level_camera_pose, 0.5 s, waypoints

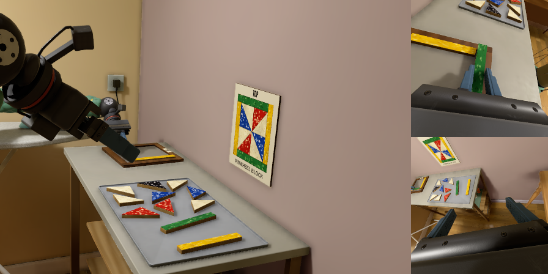R -132 167 626, 53 60 61, 69 12 -71, 110. L -296 490 1715, 41 59 -70, -86 0 -51, 23. Base. Camera 540, 2 24 97, 100 -7 0
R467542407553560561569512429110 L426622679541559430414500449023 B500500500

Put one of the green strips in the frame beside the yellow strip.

L426625679541559430414500449014 B500499500
